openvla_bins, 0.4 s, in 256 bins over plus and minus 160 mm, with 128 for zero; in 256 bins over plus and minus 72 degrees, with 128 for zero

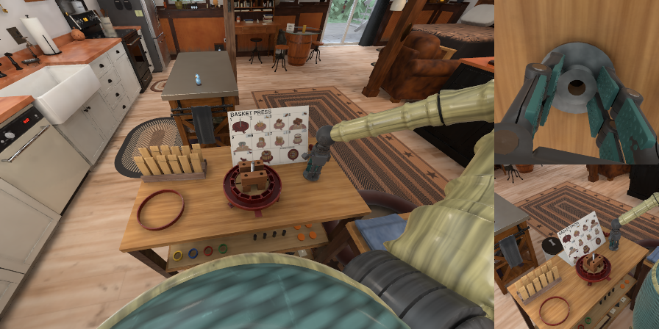R 335 38 899, 0 69 72, 10 -72 69, 37. Base. Camera 705, 0 -69 -72

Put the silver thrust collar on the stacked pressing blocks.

124 108 106 127 128 128 2 128 128 128
